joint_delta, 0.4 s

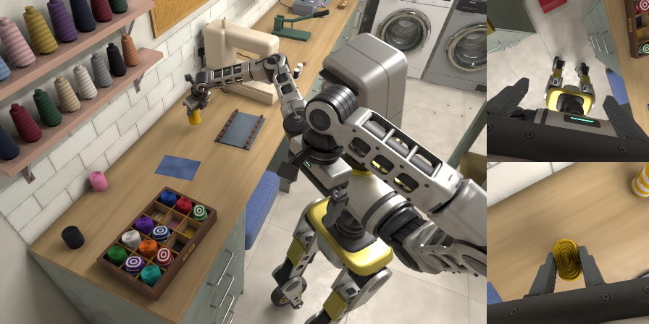R joints 69 114 -92 81 -99 52 42, 194 -765 102, 12 -42 -90, -92 -38 5, 32. L joints 157 26 -102 93 -29 106 -111, 267 83 482, 0 0 -100, 0 -100 0, 110. Torso joints 470. Base. Camera 582 379 993, -34 -61 -71, -88 48 1

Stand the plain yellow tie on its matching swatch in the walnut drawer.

R475535556684502538477501 B500500500
